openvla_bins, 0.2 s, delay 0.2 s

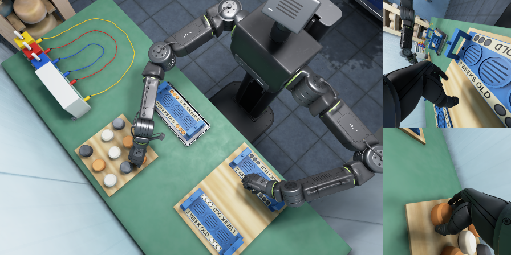R -225 135 1088, -22 23 95, -20 94 -27, 32, tips 12 9 105, 13 71 106, 5 36 61, -8 34 54, -18 33 49. L 232 240 1013, -31 51 80, 67 72 -20, 30, tips 13 -10 104, 13 -68 105, 6 -36 62, -9 -34 56, -18 -33 50. Base. Camera 1123, 1 -27 -96

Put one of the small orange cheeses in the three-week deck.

129 127 124 128 128 128 53 128 128 128 128 128 128 128 128 127 128 128 127 128 128 127 128 128 128 128 128 128 95 128 128 128 128 128 128 128 128 128 128 128 128 128 128 128 128 128 128
